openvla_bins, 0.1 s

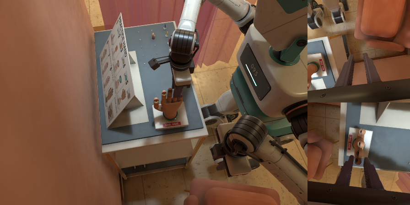R 83 -45 849, 2 46 89, -14 -88 46, 28. L 205 185 714, 2 46 89, 14 88 -46, 25. Base. Camera 1742, -1 -46 -89

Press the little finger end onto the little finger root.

128 117 122 128 130 131 55 128 128 128 128 128 128 51 128 128 128
